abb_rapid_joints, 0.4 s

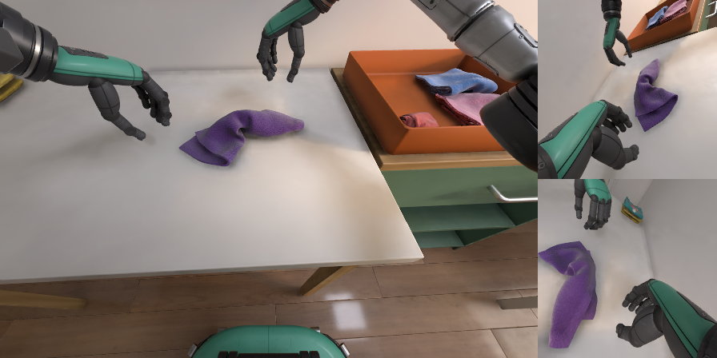R joints 112 18 -68 54 99 -78 -37, 692 -27 880, 0 -1 -100, 30 95 -1, 30, tips 15 24 125, 21 70 125, 4 70 125, -12 70 122, -27 72 109. L joints 2 113 28 122 109 -45 6, 526 211 869, 2 -4 -100, -80 60 -4, 32, tips 15 -24 124, 21 -70 125, 4 -70 125, -13 -71 122, -28 -73 109. Torso joints 82. Base. Head 0 32. Camera 245 0 1088, 59 0 -80, 0 -100 0
T_ROB_R: MoveAbsJ [111.7,17.6,-68.4,54.2,99.0,-78.5,-36.9], vmax, fine, tool0;
T_ROB_R: g_MoveTo 30.3;
T_ROB_R: Set_thumb [14.7,24.4,124.6];
T_ROB_R: Set_index [21.1,69.6,125.5];
T_ROB_R: Set_middle [4.0,69.8,125.1];
T_ROB_R: Set_ring [-12.4,69.7,121.6];
T_ROB_R: Set_little [-27.1,71.8,109.3];
T_ROB_L: MoveAbsJ [1.8,112.5,28.3,122.5,109.1,-45.0,5.6], vmax, fine, tool0;
T_ROB_L: g_MoveTo 31.6;
T_ROB_L: Set_thumb [15.1,-23.8,124.0];
T_ROB_L: Set_index [21.1,-70.3,125.0];
T_ROB_L: Set_middle [4.0,-70.4,125.2];
T_ROB_L: Set_ring [-12.8,-71.2,121.7];
T_ROB_L: Set_little [-28.0,-72.8,109.2];
Set_torso [81.6];
Set_base [0.0,0.0,0.0];
Set_head [-0.1,32.0];

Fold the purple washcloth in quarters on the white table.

T_ROB_R: MoveAbsJ [110.1,18.3,-68.2,56.5,99.2,-78.2,-38.1], vmax, fine, tool0;
T_ROB_R: g_MoveTo 30.8;
T_ROB_R: Set_thumb [14.8,24.4,124.6];
T_ROB_R: Set_index [21.1,70.0,125.4];
T_ROB_R: Set_middle [4.0,70.1,125.1];
T_ROB_R: Set_ring [-12.4,70.5,121.6];
T_ROB_R: Set_little [-27.1,71.6,109.3];
T_ROB_L: MoveAbsJ [3.5,117.6,26.6,126.5,98.2,-42.8,27.9], vmax, fine, tool0;
T_ROB_L: g_MoveTo 31.8;
T_ROB_L: Set_thumb [15.3,-23.9,124.0];
T_ROB_L: Set_index [20.6,-69.7,125.0];
T_ROB_L: Set_middle [4.1,-70.5,125.1];
T_ROB_L: Set_ring [-12.8,-71.3,121.7];
T_ROB_L: Set_little [-28.0,-73.0,109.2];
